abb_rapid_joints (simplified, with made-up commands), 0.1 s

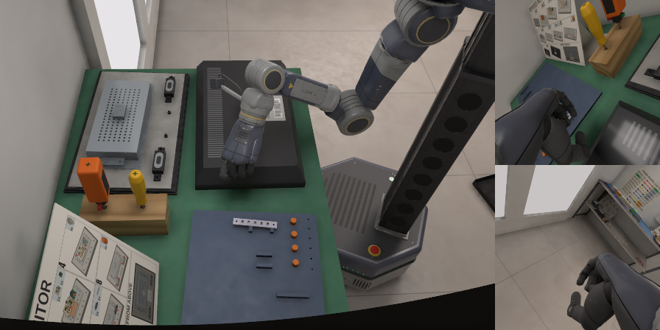R joints 42 49 6 52 -2 -64 -4, 532 -635 78, 0 0 -100, 73 -69 0, 4, tips 18 33 106, 18 61 108, 7 43 74, -10 40 66, -22 39 60. L joints 26 21 11 101 -31 -95 42, 376 508 95, 1 -1 -100, -3 -100 1, 15, tips 17 -26 107, 17 -68 108, 6 -43 74, -10 -40 66, -21 -39 60. Torso joints 618. Base. Camera 146 1099 935, 19 -58 -79, -93 -37 4
T_ROB_R: MoveAbsJ [42.3,49.3,5.8,52.1,-2.2,-64.1,-3.7], v10, fine, tool0;
T_ROB_R: g_MoveTo 4.4;
T_ROB_R: Set_thumb [18.0,32.7,106.1];
T_ROB_R: Set_index [18.1,60.8,107.5];
T_ROB_R: Set_middle [6.7,43.4,74.1];
T_ROB_R: Set_ring [-10.1,40.3,66.0];
T_ROB_R: Set_little [-21.6,38.7,59.9];
T_ROB_L: MoveAbsJ [25.5,20.5,10.9,101.1,-31.4,-94.7,41.8], v10, fine, tool0;
T_ROB_L: g_MoveTo 15.2;
T_ROB_L: Set_thumb [17.1,-25.6,106.6];
T_ROB_L: Set_index [17.5,-68.4,107.6];
T_ROB_L: Set_middle [6.2,-43.3,74.1];
T_ROB_L: Set_ring [-10.1,-39.9,66.4];
T_ROB_L: Set_little [-21.3,-39.3,59.8];
Set_torso [618.2];
Set_base [0.0,0.0,0.0];

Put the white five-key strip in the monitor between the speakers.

T_ROB_L: MoveAbsJ [29.6,20.3,13.9,100.1,-33.6,-94.2,42.8], v300, fine, tool0;
T_ROB_L: Set_thumb [17.1,-25.5,106.6];
T_ROB_L: Set_index [17.5,-68.6,107.7];
T_ROB_L: Set_middle [6.4,-43.3,73.4];
T_ROB_L: Set_ring [-10.2,-39.9,65.7];
T_ROB_L: Set_little [-21.1,-39.3,59.9];
